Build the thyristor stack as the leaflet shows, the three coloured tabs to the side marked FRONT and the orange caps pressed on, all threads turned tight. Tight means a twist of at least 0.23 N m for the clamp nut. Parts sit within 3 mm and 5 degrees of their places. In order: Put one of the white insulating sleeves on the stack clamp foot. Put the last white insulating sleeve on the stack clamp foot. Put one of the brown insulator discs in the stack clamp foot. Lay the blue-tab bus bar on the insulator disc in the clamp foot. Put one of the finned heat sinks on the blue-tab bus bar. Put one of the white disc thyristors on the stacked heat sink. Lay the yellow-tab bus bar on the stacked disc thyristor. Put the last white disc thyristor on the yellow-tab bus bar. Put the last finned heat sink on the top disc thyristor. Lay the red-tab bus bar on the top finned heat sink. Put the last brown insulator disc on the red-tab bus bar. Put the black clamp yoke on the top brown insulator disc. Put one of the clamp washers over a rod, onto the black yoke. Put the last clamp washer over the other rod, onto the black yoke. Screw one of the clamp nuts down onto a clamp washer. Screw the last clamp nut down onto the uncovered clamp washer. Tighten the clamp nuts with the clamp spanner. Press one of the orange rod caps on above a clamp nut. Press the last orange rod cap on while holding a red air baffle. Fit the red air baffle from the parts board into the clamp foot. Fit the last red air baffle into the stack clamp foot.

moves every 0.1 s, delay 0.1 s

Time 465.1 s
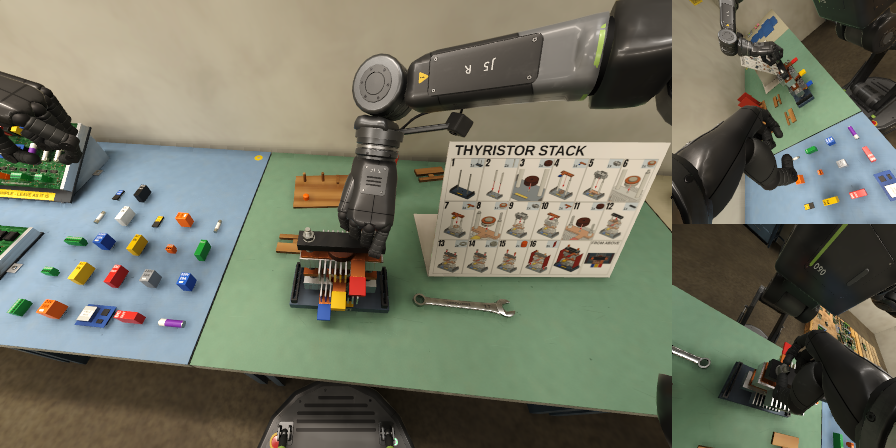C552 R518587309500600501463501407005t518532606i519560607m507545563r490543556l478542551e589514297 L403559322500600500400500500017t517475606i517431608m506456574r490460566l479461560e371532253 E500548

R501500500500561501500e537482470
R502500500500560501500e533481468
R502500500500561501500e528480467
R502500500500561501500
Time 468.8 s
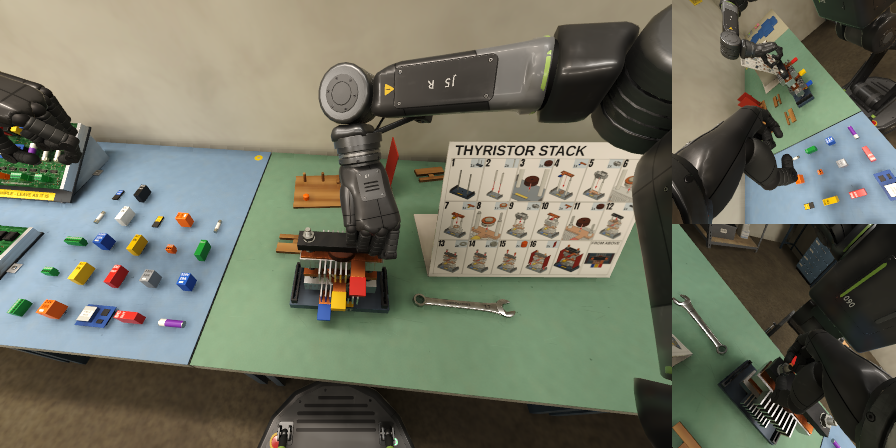C552 R518588309499600500535500406011t518528606i518566608m507544574r491540566l478539560e577521304 L403559322500600500400500500017t517475606i517431608m506456574r490460566l479461560e371532253 E500548

R503499498501439499500e473487499
R503499499501440500500e477478494
R503499499500440500500e481470489
R502499499500440500500e489474489
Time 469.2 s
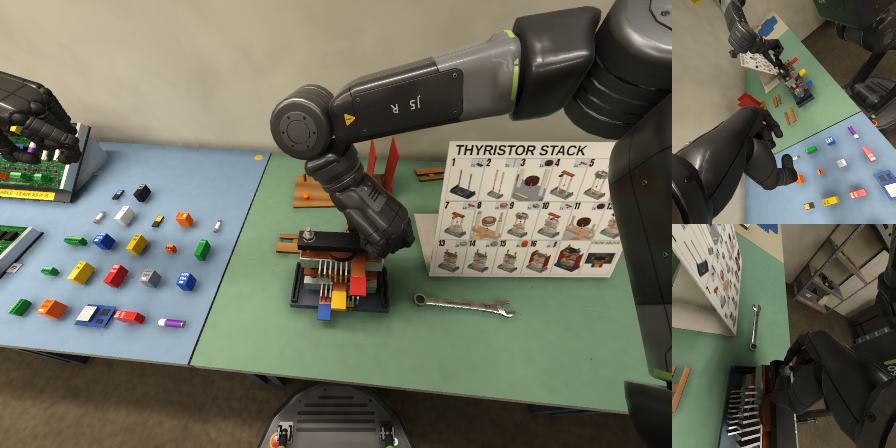C552 R519588308499600500595501469011t518528606i518566608m507544574r491540566l478539560e565515303 L403558322500600500400500500017t517475606i517431608m506456574r490460566l479461560e371532253 E500548

R503499499500439499500
R503499499500439500500e509489493
R503499500500440500500
R502499500500440500500
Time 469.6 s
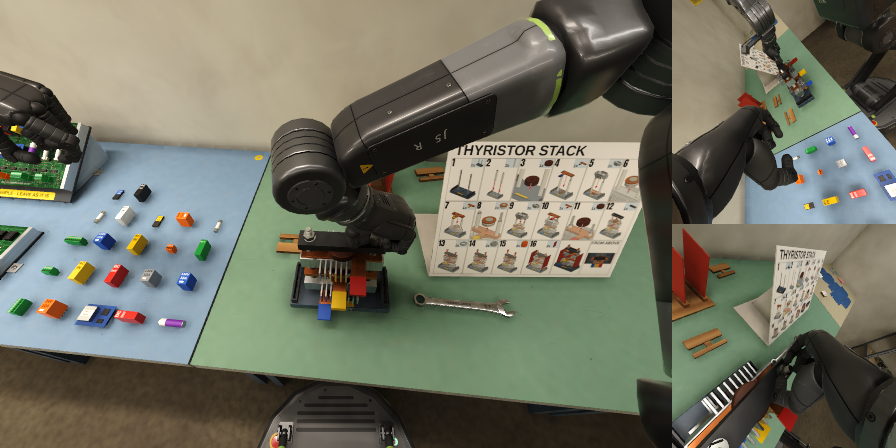C552 R520588309500600500589500546011t518528606i518566608m507544574r491540566l478539560e569509300 L403558322500600500400500500017t517475606i517431608m506456574r490460566l479461560e371532254 E500548

R501499500500439500500e536496491
R501499501500439500500
R501499501500439500500e556511487
R501499501500440500500t500505500i500495500
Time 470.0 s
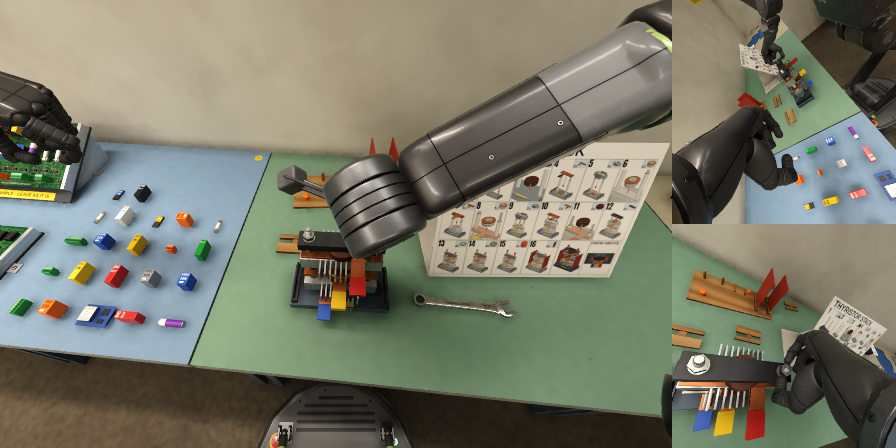C552 R520588309500600500538500592011t518528606i518566608m507544574r491540566l478539560e580509297 L403559322500600500400500500017t517475606i517431608m506456574r490460566l479461560e371532254 E500548

R501499501500440500500
R501498501501451500500i500495500
R501499501501472501500t500498500i501495500
R501499500500503501500i500499500
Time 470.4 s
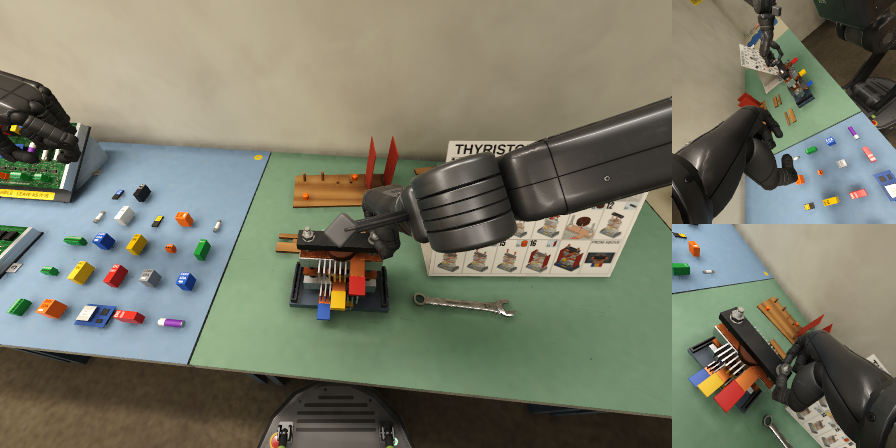C552 R519587309501600500469500595006t518532607i518561608m507544574r491540566l478539560e602516290 L403558322500600500400500500017t517475606i517431608m506456574r490460566l479461560e371532254 E500548

R501500499499533501500t500502498i501496498l500500499e466487515
R500500498500541500500t500507497i501494496m500500497r500500497l501500497
R500499499501527500500t501509496i502492495
R501499499m500500497
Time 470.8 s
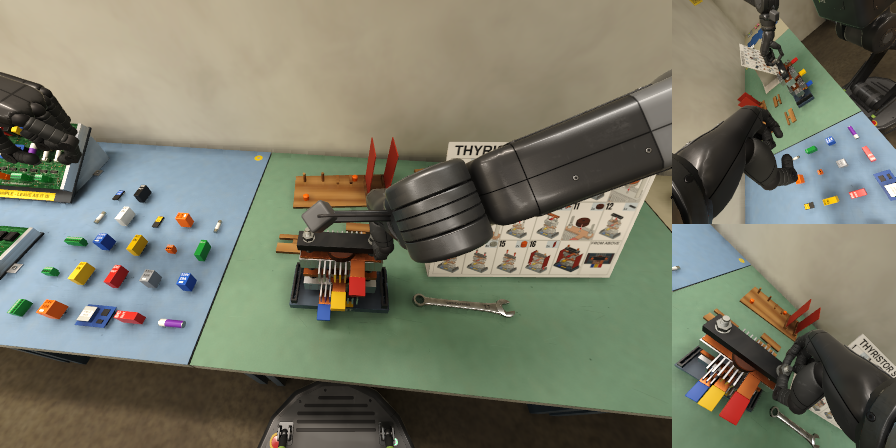C552 R520588309500600500502500600005t517532606i518560607m507544572r491540564l479539558e595514293 L402559322500600500400500500017t517475606i517431608m506456574r490460566l479461560e371532253 E500548

Rt502509497i502491496m500500497r500500497l501501497
Rt502508497i501491496m500500497
R501499500500504500500m500500497r500500497
R501499499500523500500m500500497r499500497l500500498
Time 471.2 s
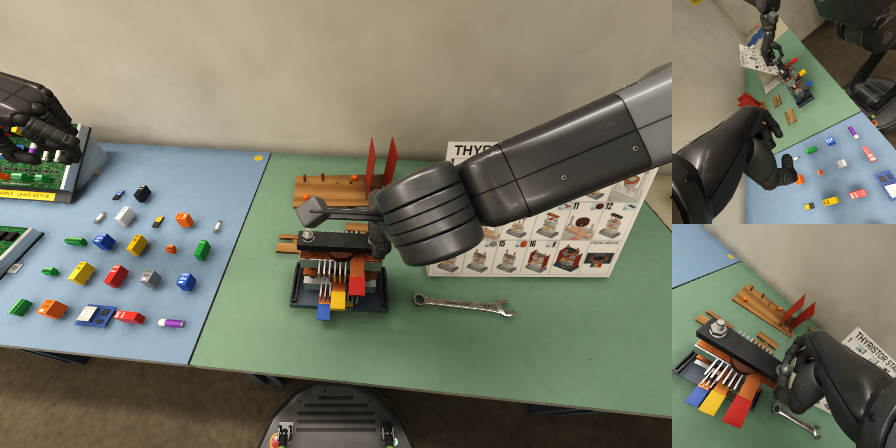C552 R520588309500600500507500600004t518533606i519559607m507544568r491540561l480540554e592513295 L403559322500600500400500500017t517475606i517431608m506456574r490460566l479461560e371532254 E500548

R501499499500544500500e454492514
R500499498500558500500m500500497r500501497l500500498
R500499498500562500500
R500500498500563500500e457502510
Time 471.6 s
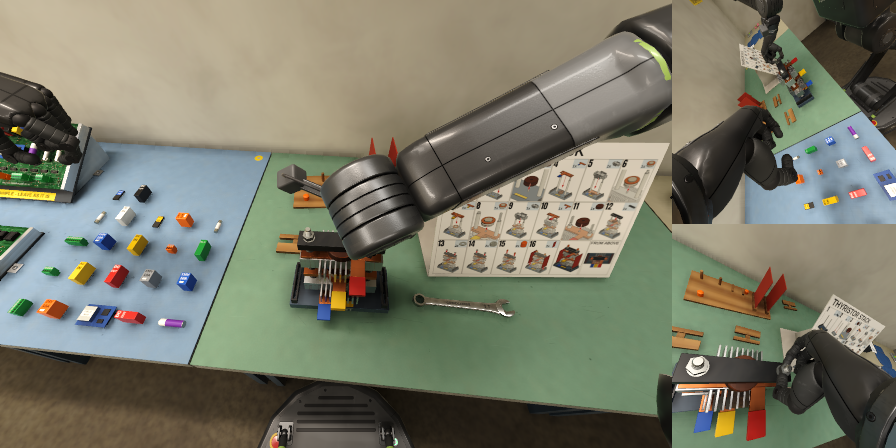C552 R520588309500600500566500575004t518533606i518559608m507544565r491540558l479540552e575511300 L403559322500600500400500500017t517475606i517431608m506456574r490460566l479461560e371532254 E500548

R501499499499562500500t501508496m500501498r499501499l500501499e462493502
R500499499499562500500e469492499
R500499499500563500500
R500500499500563500500r500502499l500501499
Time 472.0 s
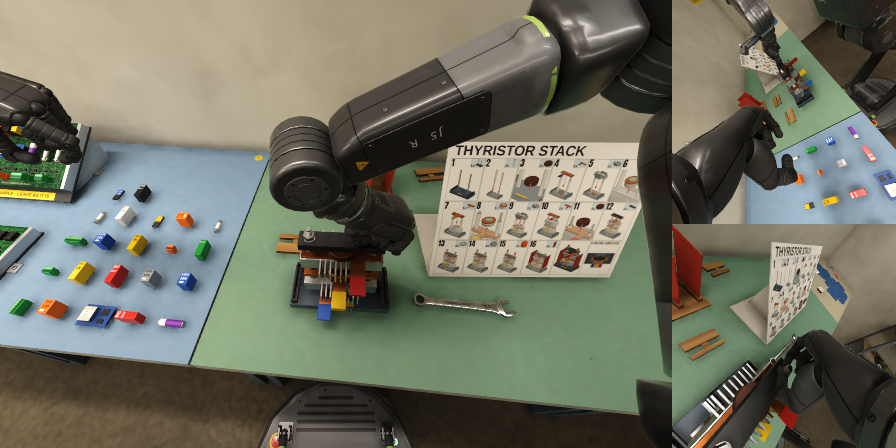C552 R520588309500600500599500514004t518533606i518559608m507545563r490541557l479541551e566509300 L403558322500600500400500500017t517475606i517431608m506456574r490460566l479461560e371532254 E500548

R500499500500562500500
R500499500500562500500e507507503
R500499500500562501500e516511504
R500499500500562501500
